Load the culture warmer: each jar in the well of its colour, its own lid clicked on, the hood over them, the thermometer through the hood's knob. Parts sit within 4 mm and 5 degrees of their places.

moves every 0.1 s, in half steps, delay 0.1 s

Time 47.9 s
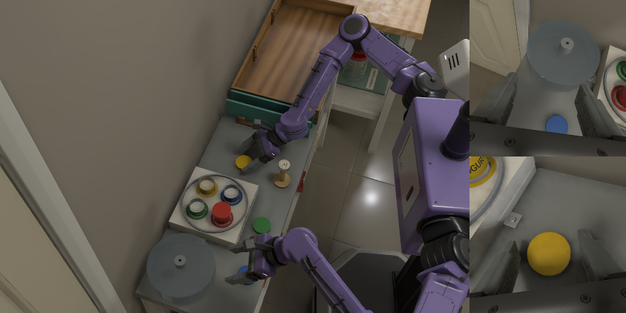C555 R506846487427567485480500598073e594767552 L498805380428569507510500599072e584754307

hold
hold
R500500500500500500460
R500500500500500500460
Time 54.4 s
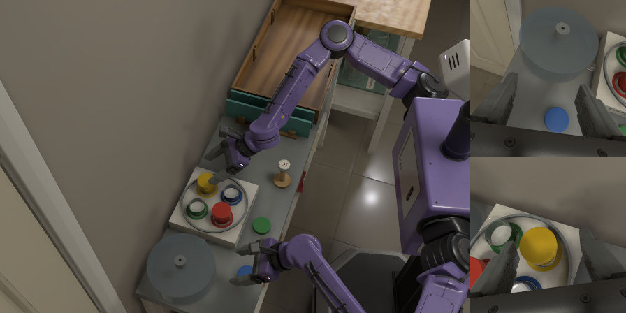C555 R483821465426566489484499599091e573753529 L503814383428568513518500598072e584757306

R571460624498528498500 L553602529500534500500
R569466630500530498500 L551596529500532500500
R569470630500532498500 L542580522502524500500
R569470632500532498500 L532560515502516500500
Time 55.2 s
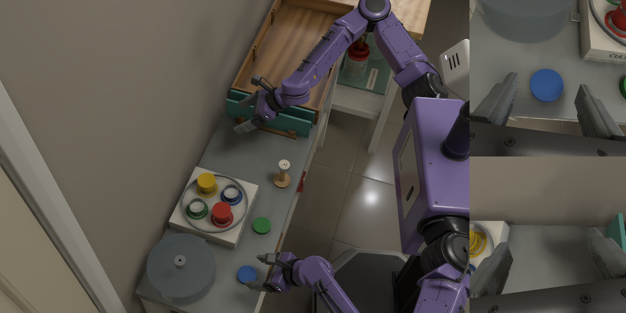C555 R506809506427567512516500599094e603750554 L514836389433568530541500591072e586765304

R554478599500518498500
R540484574500512498500
R525490546502508498500
hold
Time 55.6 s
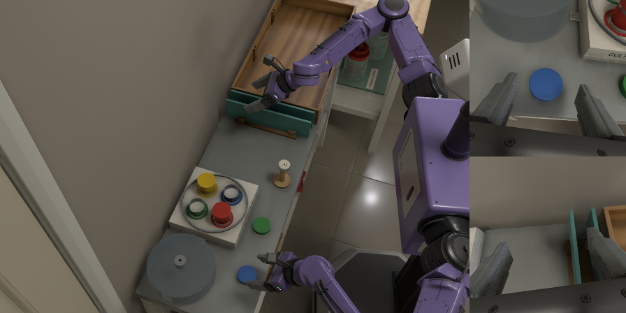C555 R514805522429568518525501597094e619757561 L514836389433568530541500591072e586765304

hold
hold
hold
R500500500 L492510505
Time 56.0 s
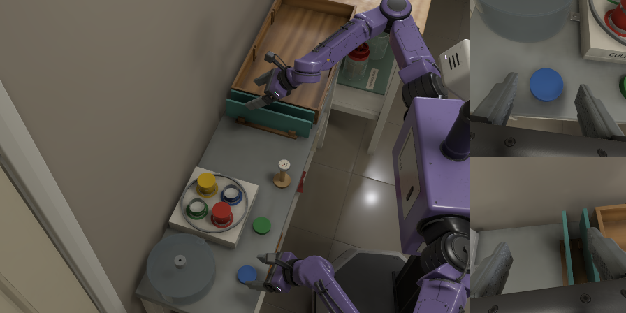C555 R515805524430568520527500596094e621758562 L514836389433568530541500591072e586765304

L485524508
L471542513
L464552518
L466550517
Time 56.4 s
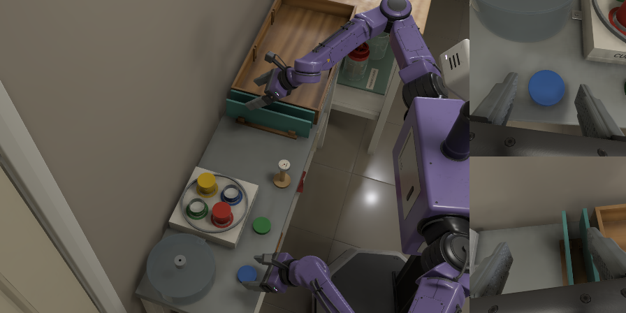C555 R515805524430568520527500596094e621758561 L511840390433568530541500591072e583766306

L471542515
L483526510
hold
hold
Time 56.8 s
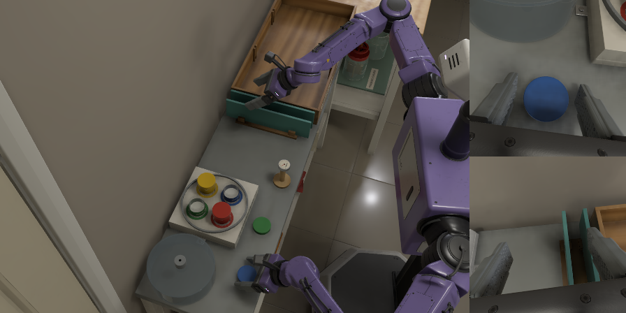C555 R515805524430568520527500596094e621758561 L507847393433568530541500591072e576767311

hold
L500500500500500500460
L500500500500500500460
L500500500500500500460
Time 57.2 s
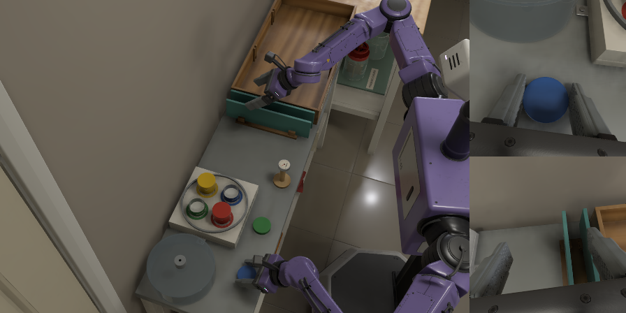C555 R515805524430568520527500596094e621758561 L507847393433568530541500591054e575768311

L500500500500500500490
L500498500500500500490
L500484500500500500490
L500464502
L499438510500500498500
L496416520
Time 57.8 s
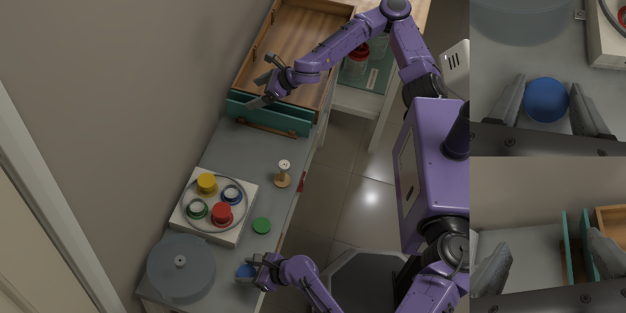C555 R515805524430568520527500596094e621758561 L506844393433568530541500591054e576767311

L492406543498500496500
L488406563497500494500
L483418588497500494500
L478434605497500494500
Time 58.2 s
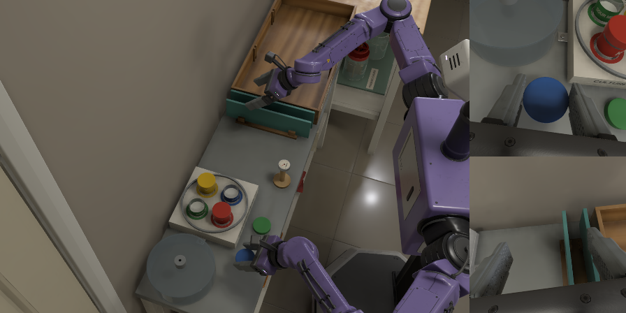C555 R515805524430568520527500596094e621758561 L505829400435570529541500591054e574759313

L478450619497500494500
L476464625497500494500
L477472629497500494500
L477478631497500494500
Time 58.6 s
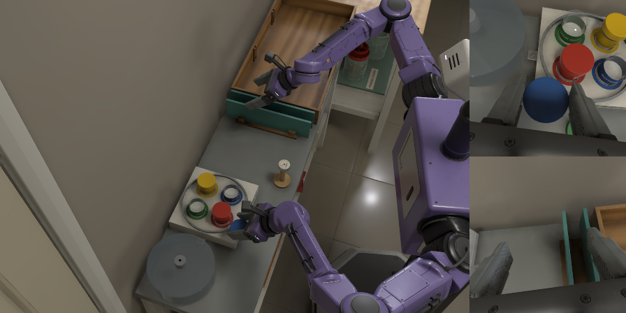C555 R515805524430568520527500596094e621758561 L501821416437572528541500591054e563751327

L477484631497500494500
L475490631497500494500
L476502621
L481514608500502496500
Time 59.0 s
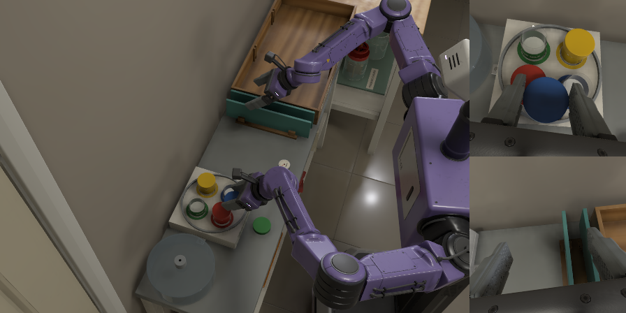C555 R515805524430568520527500596094e621758561 L497819440440576526540500592054e554749348

L486526578
L490534545
L496526519
L498516504500500500500
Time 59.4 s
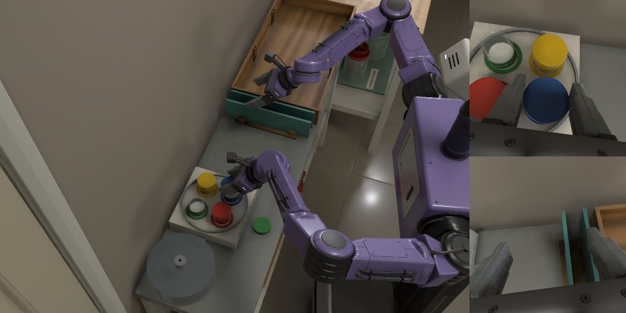C555 R515805524430568520527500596094e621758561 L494823453441577526541500591054e550752362

hold
hold
hold
L500506500
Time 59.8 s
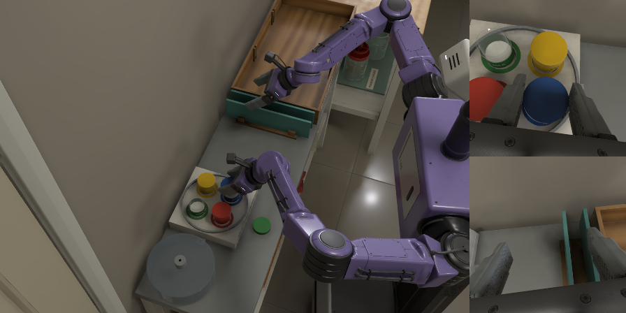C555 R515805524430568520527500596094e621758561 L494824453441577526541500591054e550753363

L500512500
L504512498
L506508497500500502500
L508506495505500512500
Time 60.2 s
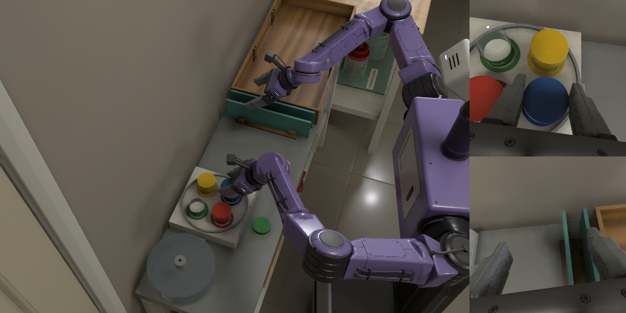C555 R515805524430568520527500596094e621758561 L494826453441577526541500591054e550754364

L506508497510500521500
L504506498510500519500
hold
L500500500
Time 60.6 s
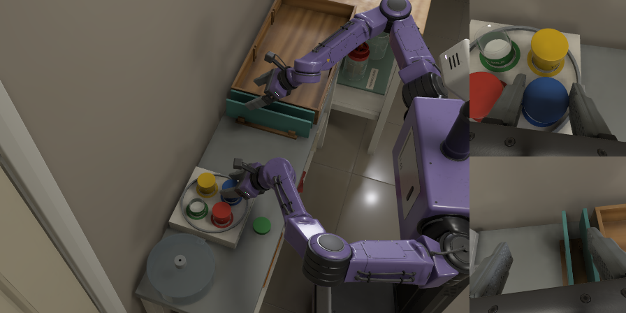C555 R515805524430568520527500596094e621758561 L495827453435570529541500591054e550755362

hold
hold
hold
L500506500
L498514500500500502500
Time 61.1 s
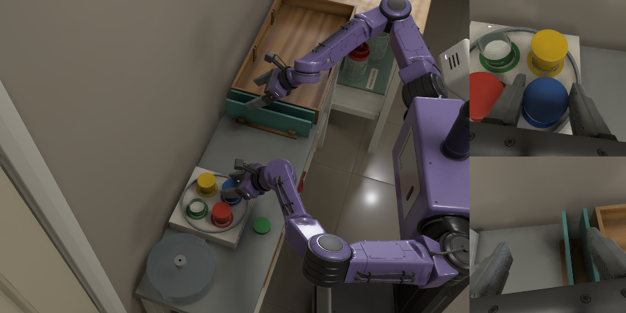C555 R515805524430568520527500596094e621758561 L495827453434569530541500591054e550755362

L498520500
L498522500
L500528500
L500534500
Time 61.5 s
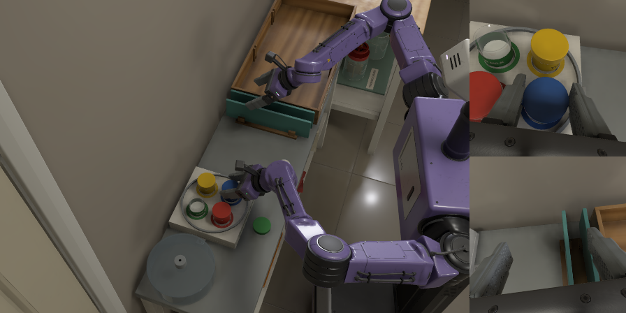C555 R515805524429568520527500596094e621758561 L495828453432567530541500591054e549756362

hold
hold
hold
L500518500
